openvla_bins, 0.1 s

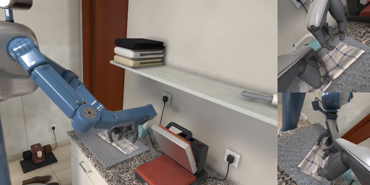R -59 325 1426, -8 94 33, -74 -28 61, 23, tips 21 35 177, 22 97 178, 9 62 105, -14 57 94, -30 56 85. L -170 342 1506, -8 94 32, -82 13 -56, 22, tips 21 -35 176, 22 -96 178, 8 -62 105, -14 -57 94, -31 -56 84. Camera 862, 7 -94 -33

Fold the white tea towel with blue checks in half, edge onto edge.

128 128 128 128 128 128 43 128 128 128 128 128 128 128 128 128 128 128 128 128 128 128 128 128 128 128 128 128 59 128 129 128 128 128 128 128 128 128 128 128 128 128 128 128
